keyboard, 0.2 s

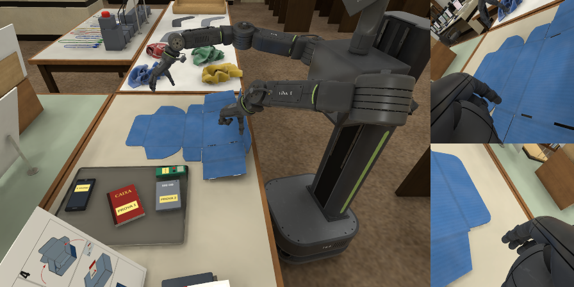R -232 543 1032, 5 100 3, -88 6 -48, 81, tips 13 -9 104, 18 87 105, 3 88 105, -11 87 102, -23 84 88. L 56 515 691, -5 100 3, 82 6 -57, 51, tips 13 4 105, 13 -83 105, 5 -36 62, -8 -34 55, -18 -33 49. Base. Camera 642, 1 65 76, 100 -1 0

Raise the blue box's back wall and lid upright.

R> x1 L> a13 f20 s28 e8
